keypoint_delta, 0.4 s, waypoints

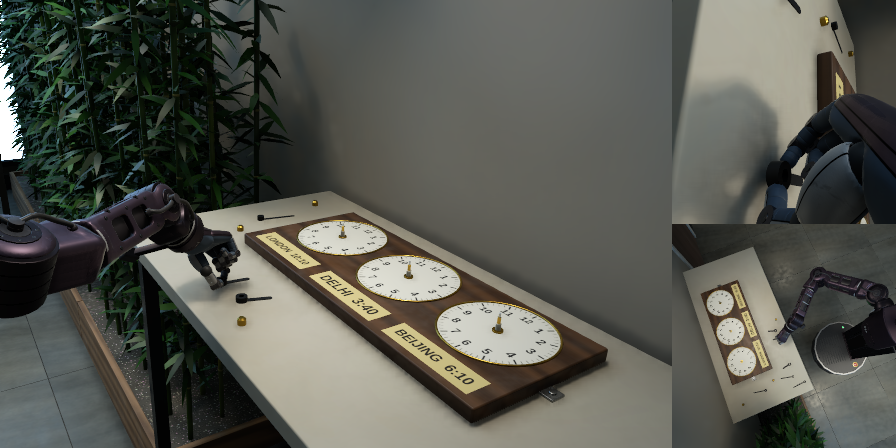R -169 464 919, 48 88 -5, 11 0 99, 7, tips 14 25 91, 15 52 92, 5 37 57, -8 34 51, -18 34 46. Base. Camera 474, 1 36 93, 100 -3 0

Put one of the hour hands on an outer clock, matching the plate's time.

R500413500500501504499501495t500502499i501497499m500500500r500500500l500500500 B501500500
